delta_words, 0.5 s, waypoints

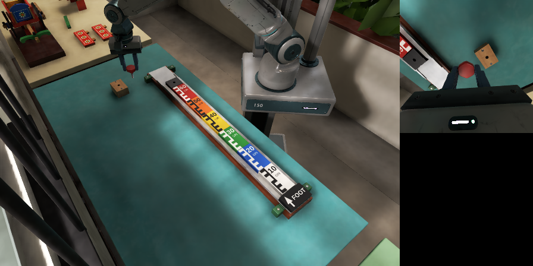R -276 662 922, 0 100 0, -100 0 -9, 36. Base. Camera 785, 0 75 66, 100 1 0

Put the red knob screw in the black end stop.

R right 55 up 1 ccw 36 close 36 B500500500
